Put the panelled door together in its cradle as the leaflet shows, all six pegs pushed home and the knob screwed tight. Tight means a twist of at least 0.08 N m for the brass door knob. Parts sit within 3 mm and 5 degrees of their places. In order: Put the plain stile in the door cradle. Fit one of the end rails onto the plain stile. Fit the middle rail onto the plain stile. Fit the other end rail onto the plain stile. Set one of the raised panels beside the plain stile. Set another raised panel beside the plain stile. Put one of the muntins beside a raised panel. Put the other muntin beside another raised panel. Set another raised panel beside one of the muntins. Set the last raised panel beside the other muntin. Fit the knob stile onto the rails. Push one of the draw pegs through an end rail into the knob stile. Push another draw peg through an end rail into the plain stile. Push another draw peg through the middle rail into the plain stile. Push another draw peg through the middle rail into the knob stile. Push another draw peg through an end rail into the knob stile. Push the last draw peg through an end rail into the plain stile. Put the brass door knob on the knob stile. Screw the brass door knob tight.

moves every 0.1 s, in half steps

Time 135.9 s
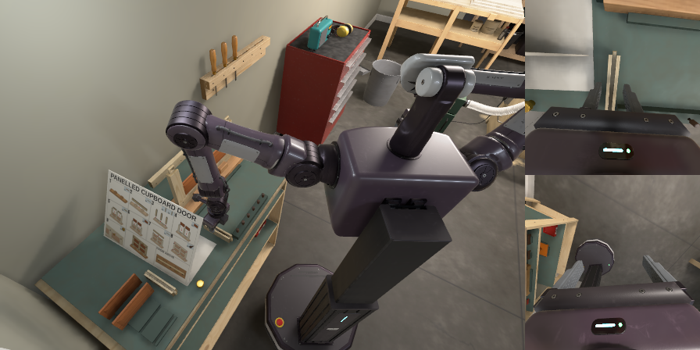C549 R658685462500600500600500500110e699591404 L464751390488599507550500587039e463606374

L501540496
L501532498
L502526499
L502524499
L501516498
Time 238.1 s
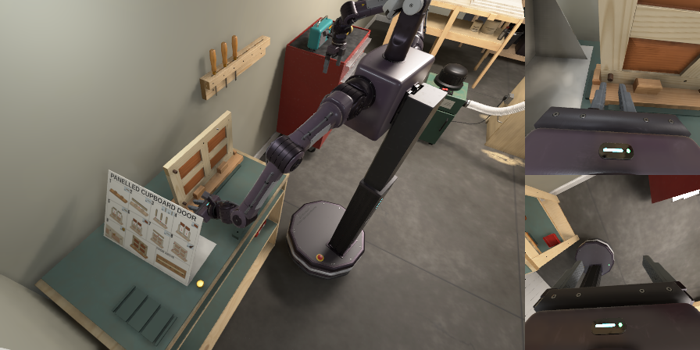C549 R602685598500600500570500571110e672591586 L437743412424549544550500586026e524647395

L542468497483500471500
L544468497481500468500
L544468497481502468500
L545470495483502469500
L549476494483500469500
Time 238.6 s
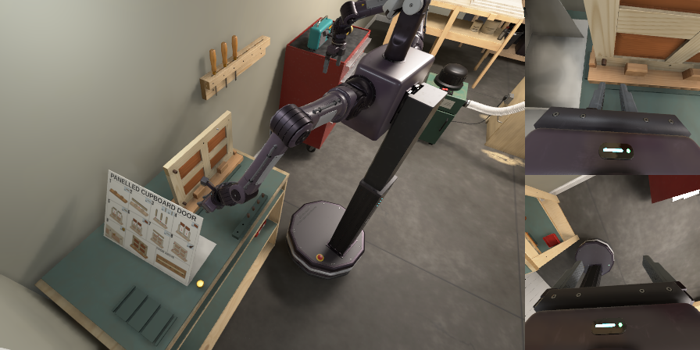C549 R602685598500600500570500571110e672591586 L449735411443575533551500586026e525619394

L550478497481500468503
L554482498481500468500
L557488494481500468504
L557494494481500468500
L559498495483500469500
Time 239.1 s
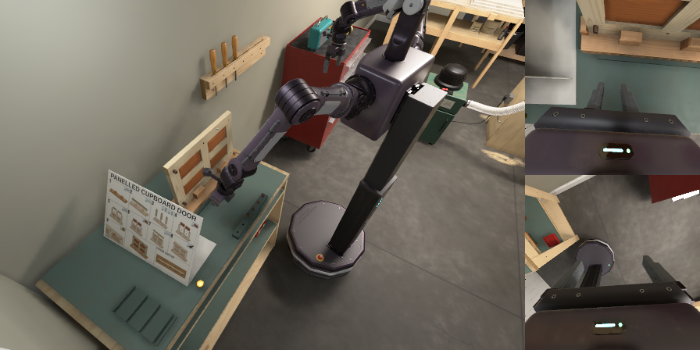C549 R602685599500600500570500571110e672591586 L464732410468593518550500586030e527603399

L560502493483500469500
L560504493481500468500
L559508495481500468500
L559512495481500470500
L559516495481500470500
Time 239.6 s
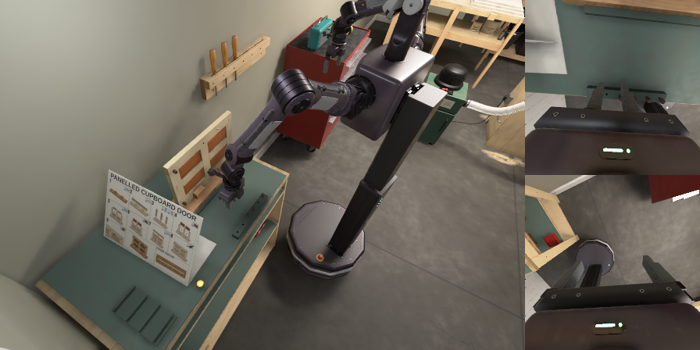C549 R602685598500600500570500571110e672591586 L481735408497600501550500586030e525600404

L557518494481500468500
L556520492483500469500
L553520493483500471500
L549518494482500473500
L545516495486500476500
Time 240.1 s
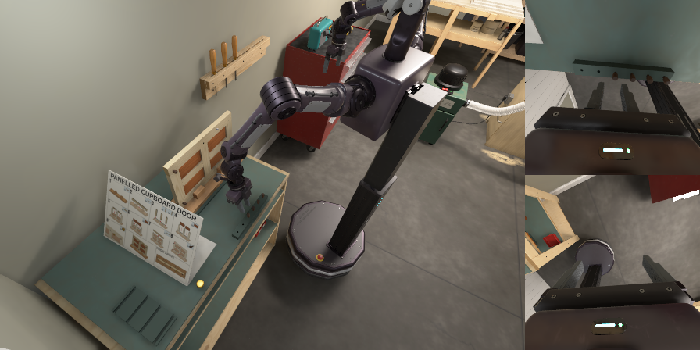C549 R602685598500600500570500571110e672591586 L494741406525596485550500586030e518608408

L532510496490500483500
L519504499494500490500
L509500498
hold
hold
L502498501
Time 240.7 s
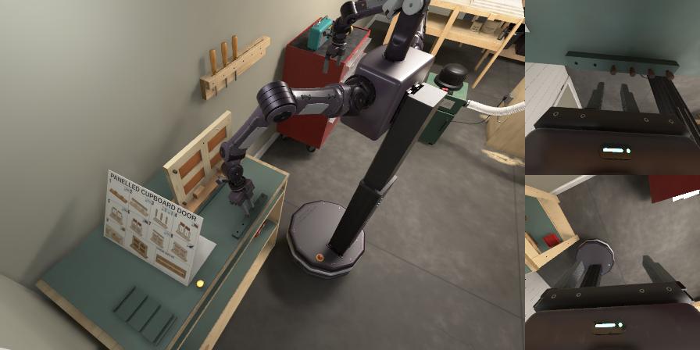C549 R602685598500600500570500571110e672591586 L498742406531593482551500586030e515612410

hold
hold
L502512501
L502526501
L502534499
L502534501
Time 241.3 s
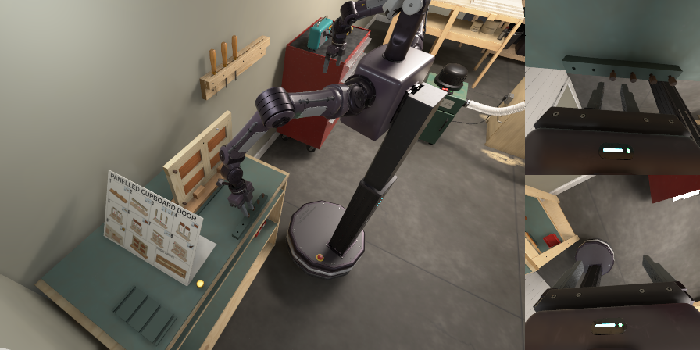C549 R602685598500600500570500571110e672591586 L497747406531593482550500586030e514617409

L502530501
L502522499
L504512499
L504506501
hold
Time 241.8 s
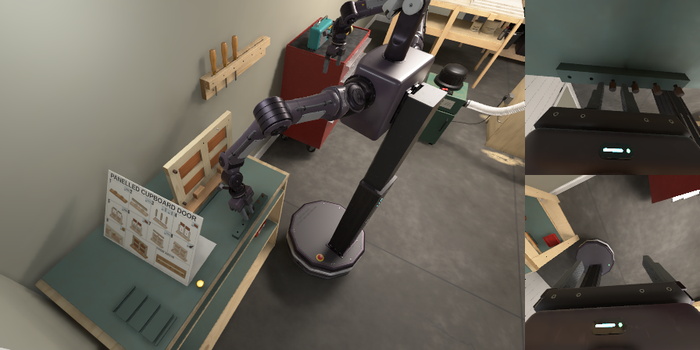C549 R602685598500600500570500571110e672591586 L497753406531593482550500586030e513623408

hold
hold
L502498499500500500470
hold
hold
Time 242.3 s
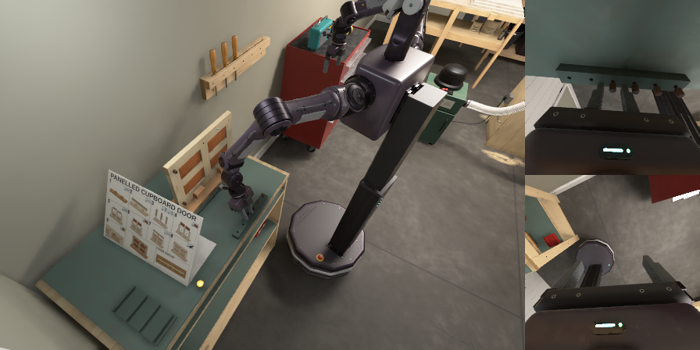C549 R602685598500600500570500571110e672591586 L497754406531593482550500586030e513623408

hold
hold
hold
hold
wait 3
L504484501e503494497
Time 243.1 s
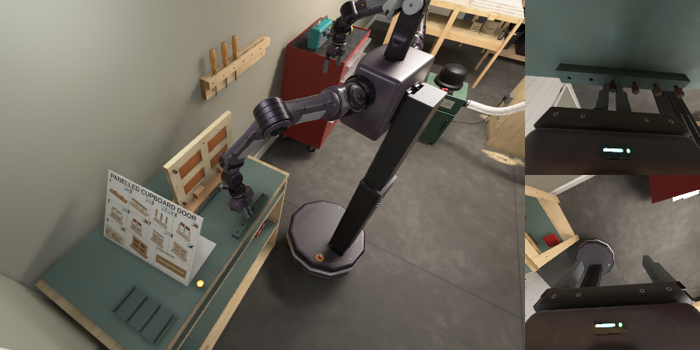C549 R602685598500600500570500571110e672591586 L497754406531593482550500586012e513623408

L502472501e508482492
L499462504501500504500e509468496
L496458509504500507500
L487462519510500515500
L479468525514500524500
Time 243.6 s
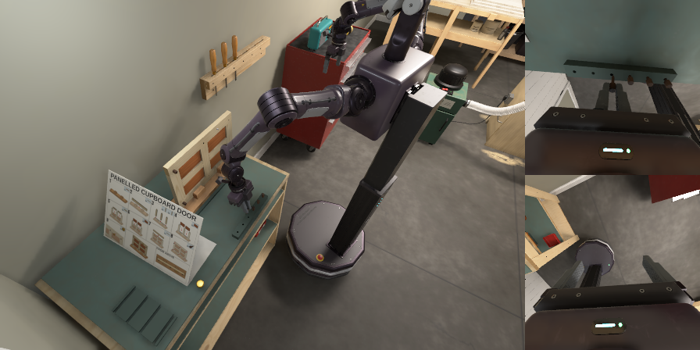C549 R602685598500600500570500571110e672591586 L495745409525596486551500586012e517613407

L473470530517500529500
L472474534519500532500
L470476536519500532500
L468478537519500532500
L467482539519500532500
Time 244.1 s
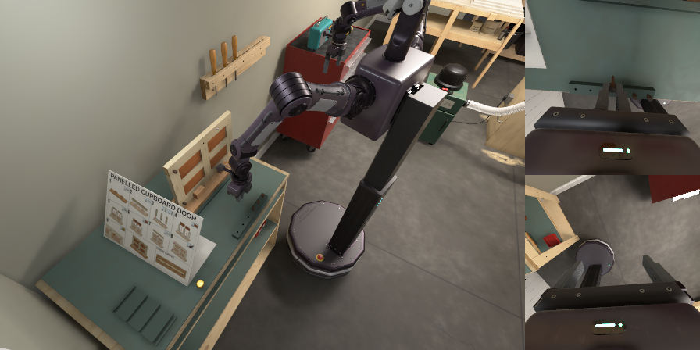C549 R602685598500600500570500571110e672591586 L486738418496600502551500586012e524601404

L466486541519500532500
L466488541519500532500
L466490541519500532500
L466496541520500532500
L466500541520500532500
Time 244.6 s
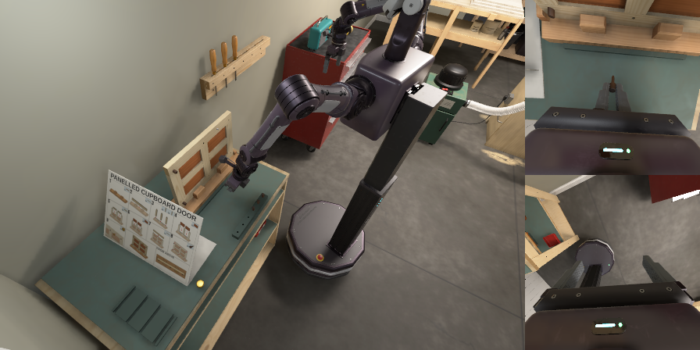C549 R602685598500600500570500571110e672591586 L476736429466592519550500586012e527602400

L467504539519500532500
L468508537519500532500
L470514536518500534500
L472518534518500534500
L475522531519500532500
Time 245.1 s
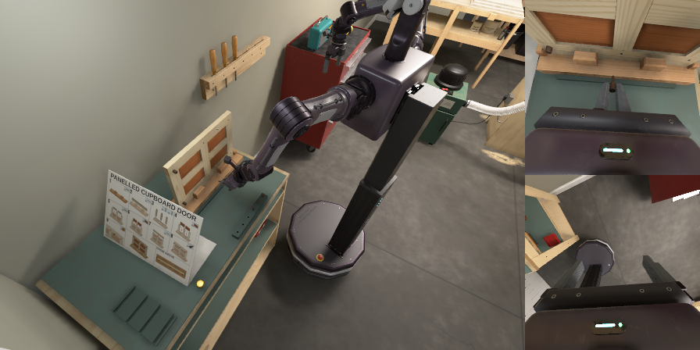C549 R602685598500600500570500571110e672591586 L467739440441573534550500586012e524617396

L478524529519500532500
L478526527519500532500
L479526525519500532500
L484524523517500529500
L486520521516500527500
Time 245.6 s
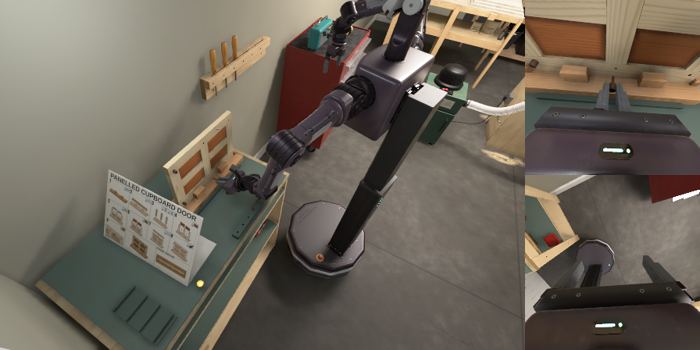C549 R602685598500600500570500571110e672591586 L460746447423546545550500586012e524643394

L492512514509500519500
L498506508506500510500
L501500502503500505500
hold
L502498501
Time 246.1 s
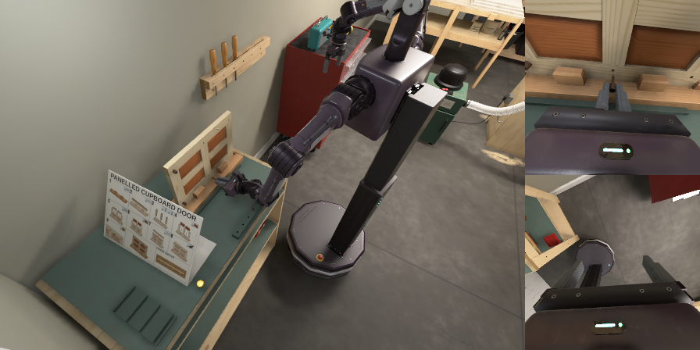C549 R602685598500600500570500571110e672591586 L458748449419536547550500586012e526653395

hold
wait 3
L498496501500500500508
L490496506
L488498507501500502500
L487498509
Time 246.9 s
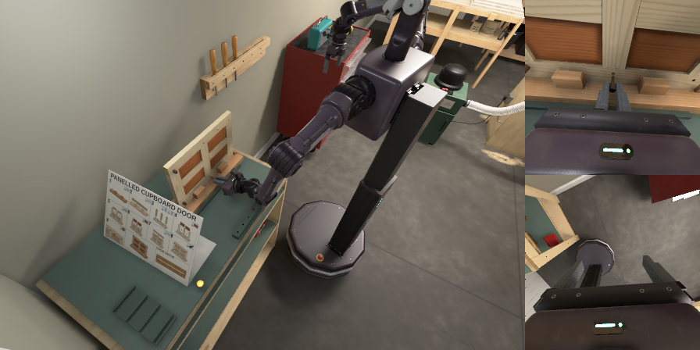C549 R602685598500600500570500571110e672591586 L456748450419535547550500586012e526654396

L487498509500500500508
L487498509500500500500
L487498509
L485498510
L485496510
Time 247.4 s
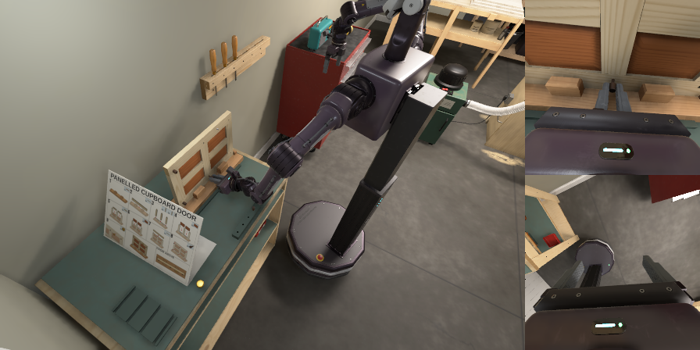C549 R602685598500600500570500571110e672591586 L452748453419535547550500586012e525655397

L488498507
L493498504
L497498503
hold
hold
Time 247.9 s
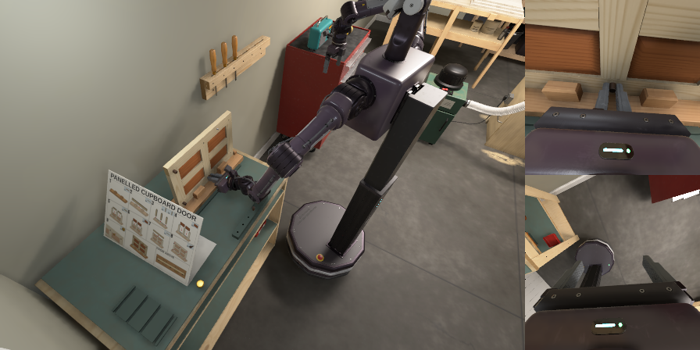C549 R602685598500600500570500571110e672591586 L450748454419535547550500586012e525656397

hold
L499498502500500500510
hold
hold
hold
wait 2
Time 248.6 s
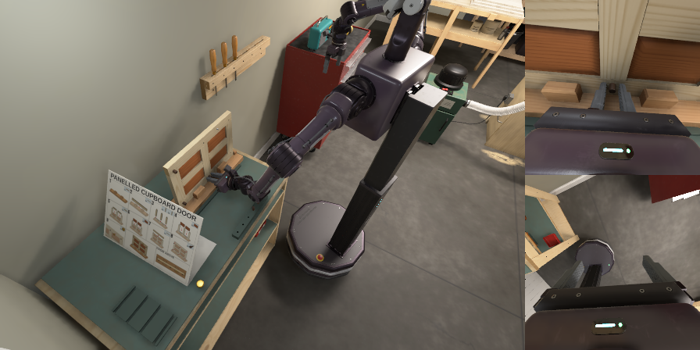C549 R602685598500600500570500571110e672591586 L449748454419535547550500586022e525656397

hold
hold
L514494493
L529490483498500499500
L542492474496500493503
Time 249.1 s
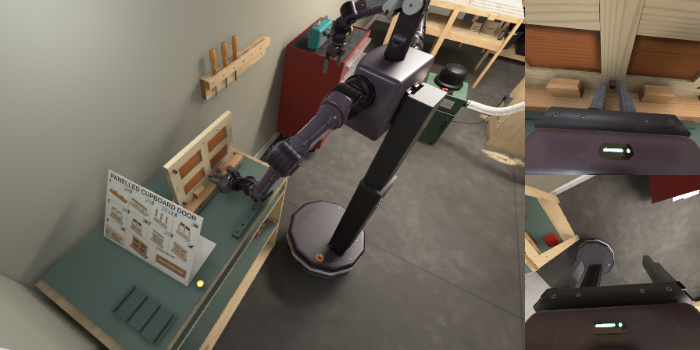C549 R601685599500600500570500571110e672591586 L453747452420537547550500586022e525654396

L547492469491500485500
L547494469487500478500
L546496469484500473505
L546498469481500470500
L546498467481500468506
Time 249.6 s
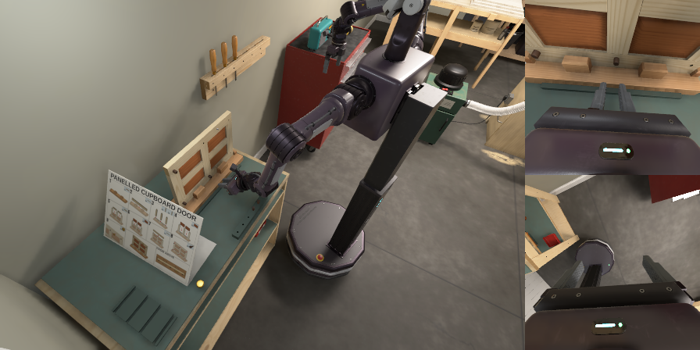C549 R602685598500600500570500571110e672591586 L466746443431561540550500587022e523635394

L546498467482500466500
L546498467481500468503
L544496466481500468500
L546494467481502468500
L546494467481502468500
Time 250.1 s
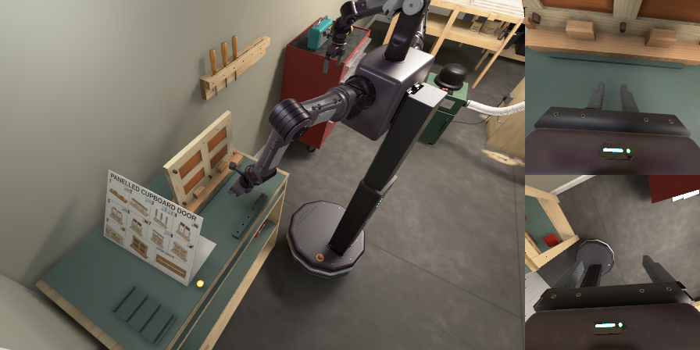C549 R602685598500600500570500571110e672591586 L478746434454584527551500586029e524616396

L547496465482500466500
L546494467482500466500
L548494467480500468500
L548492465480500468500
L548492465481500468500
